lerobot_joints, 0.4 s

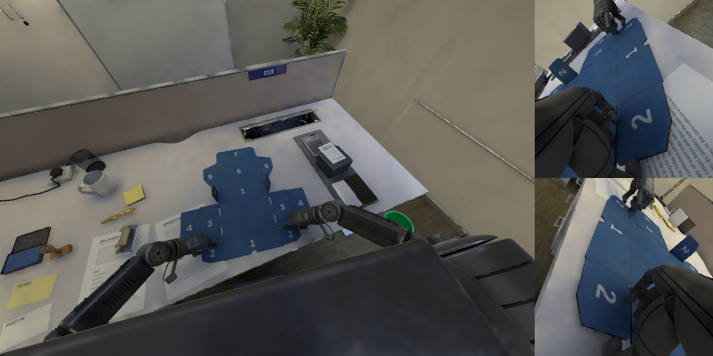R joints -4 47 -37 100 76 -39 -63, 323 -175 741, 3 10 -99, 30 95 10, 29, tips 13 11 91, 13 68 91, 5 37 62, -8 34 56, -17 33 50. L joints -5 46 -37 101 75 -39 -62, 321 169 741, 4 -10 -99, -31 95 -11, 28, tips 13 -11 91, 13 -68 91, 5 -36 62, -8 -34 55, -18 -33 50. Torso joints 801. Base. Camera 119 -17 1459, 54 -13 -83, -23 -97 0
{"right_j1.pos": -4.3, "right_j2.pos": 47.1, "right_j3.pos": -37.2, "right_j4.pos": 100.0, "right_j5.pos": 76.3, "right_j6.pos": -38.9, "right_j7.pos": -63.4, "right_grip.pos": 36, "right_thumb_x.pos": 12.9, "right_thumb_y.pos": 10.6, "right_thumb_z.pos": 90.5, "right_index_x.pos": 13.2, "right_index_y.pos": 67.6, "right_index_z.pos": 91.2, "right_middle_x.pos": 4.9, "right_middle_y.pos": 36.6, "right_middle_z.pos": 62.4, "right_ring_x.pos": -8.0, "right_ring_y.pos": 34.0, "right_ring_z.pos": 55.6, "right_little_x.pos": -17.3, "right_little_y.pos": 33.0, "right_little_z.pos": 50.3, "left_j1.pos": -5.0, "left_j2.pos": 46.4, "left_j3.pos": -36.8, "left_j4.pos": 100.5, "left_j5.pos": 74.8, "left_j6.pos": -38.8, "left_j7.pos": -62.2, "left_grip.pos": 35, "left_thumb_x.pos": 12.6, "left_thumb_y.pos": -11.0, "left_thumb_z.pos": 90.6, "left_index_x.pos": 13.1, "left_index_y.pos": -67.8, "left_index_z.pos": 91.2, "left_middle_x.pos": 4.8, "left_middle_y.pos": -36.2, "left_middle_z.pos": 62.5, "left_ring_x.pos": -8.4, "left_ring_y.pos": -34.1, "left_ring_z.pos": 55.0, "left_little_x.pos": -18.1, "left_little_y.pos": -32.9, "left_little_z.pos": 50.1, "t1.pos": 800.9, "forward.pos": 0.0, "left.pos": 0.0, "turn_left.pos": 0.0}

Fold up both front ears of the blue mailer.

{"right_j1.pos": -3.7, "right_j2.pos": 46.4, "right_j3.pos": -38.1, "right_j4.pos": 101.2, "right_j5.pos": 71.2, "right_j6.pos": -39.9, "right_j7.pos": -58.5, "right_grip.pos": 35, "right_thumb_x.pos": 12.9, "right_thumb_y.pos": 11.6, "right_thumb_z.pos": 90.5, "right_index_x.pos": 13.2, "right_index_y.pos": 67.9, "right_index_z.pos": 92.0, "right_middle_x.pos": 4.9, "right_middle_y.pos": 36.6, "right_middle_z.pos": 62.5, "right_ring_x.pos": -8.0, "right_ring_y.pos": 34.2, "right_ring_z.pos": 55.6, "right_little_x.pos": -17.1, "right_little_y.pos": 33.0, "right_little_z.pos": 50.3, "left_j1.pos": -4.2, "left_j2.pos": 45.6, "left_j3.pos": -37.6, "left_j4.pos": 101.7, "left_j5.pos": 69.2, "left_j6.pos": -40.3, "left_j7.pos": -56.9, "left_grip.pos": 36, "left_thumb_x.pos": 12.8, "left_thumb_y.pos": -10.9, "left_thumb_z.pos": 90.7, "left_index_x.pos": 13.2, "left_index_y.pos": -68.0, "left_index_z.pos": 91.2, "left_middle_x.pos": 4.8, "left_middle_y.pos": -36.3, "left_middle_z.pos": 62.5, "left_ring_x.pos": -8.4, "left_ring_y.pos": -34.2, "left_ring_z.pos": 54.9, "left_little_x.pos": -17.3, "left_little_y.pos": -32.9, "left_little_z.pos": 49.9, "t1.pos": 800.4, "forward.pos": -0.1, "left.pos": 0.0, "turn_left.pos": 0.0}
